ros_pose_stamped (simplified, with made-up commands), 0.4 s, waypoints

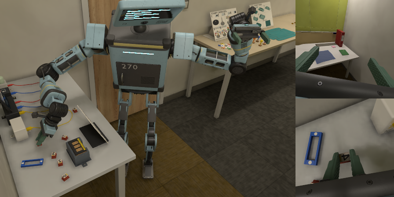R 523 -473 50, 30 -52 -80, -87 -50 -1, 23. L 393 499 612, 99 8 -7, 7 -100 -5, 110. Camera 1394 81 994, -81 -1 -58, -5 100 5
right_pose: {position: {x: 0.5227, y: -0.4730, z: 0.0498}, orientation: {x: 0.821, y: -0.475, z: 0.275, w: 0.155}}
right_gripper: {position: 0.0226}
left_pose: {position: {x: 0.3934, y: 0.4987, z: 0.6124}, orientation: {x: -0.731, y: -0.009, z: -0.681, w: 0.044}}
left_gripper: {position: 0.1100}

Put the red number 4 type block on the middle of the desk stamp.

right_pose: {position: {x: 0.5335, y: -0.4196, z: 0.0855}, orientation: {x: 0.913, y: -0.257, z: 0.305, w: 0.084}}
right_gripper: {position: 0.0004}
left_pose: {position: {x: 0.3933, y: 0.4986, z: 0.6125}, orientation: {x: -0.731, y: -0.009, z: -0.681, w: 0.044}}
